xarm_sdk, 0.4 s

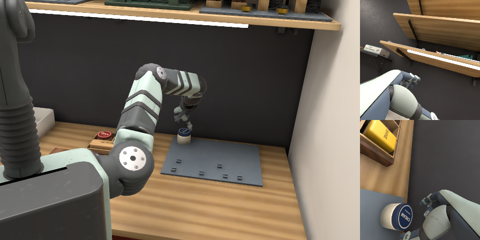R 496 -635 888, 2 -33 -94, 100 8 0, 45, tips 13 0 104, 13 78 105, 6 36 62, -8 34 55. L 541 139 1187, 17 -97 -14, -91 -10 -41, 81, tips 13 10 103, 18 -89 104, 3 -89 105, -11 -90 102. Base. Camera -529 33 1496, 76 -48 -43, -52 -86 4
right.set_servo_cartesian([496.2, -635.4, 888.5, -179.7, 19.5, 94.8])
right.set_gripper_position(469)
right.move_thumb(13.1, 0.1, 104.2)
right.move_index(12.5, 78.0, 105.3)
right.move_middle(5.6, 36.3, 62.0)
right.move_ring(-8.4, 33.9, 55.0)
left.set_servo_cartesian([541.1, 139.3, 1187.1, -109.1, -64.2, -152.6])
left.set_gripper_position(850)
left.move_thumb(12.6, 10.3, 103.3)
left.move_index(17.8, -89.0, 104.3)
left.move_middle(3.3, -89.5, 105.3)
left.move_ring(-10.6, -90.1, 102.1)
base.move(0.0, 0.0, 0.0)

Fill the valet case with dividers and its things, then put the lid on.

right.set_servo_cartesian([497.3, -635.3, 880.7, -179.5, 18.8, 94.8])
right.set_gripper_position(468)
right.move_thumb(13.1, 0.1, 104.3)
right.move_index(12.6, 78.5, 105.3)
right.move_middle(5.6, 36.3, 62.1)
right.move_ring(-8.4, 33.9, 55.1)
left.set_servo_cartesian([541.1, 139.4, 1187.1, -109.1, -64.3, -152.5])
base.move(-0.2, -0.1, 0.0)
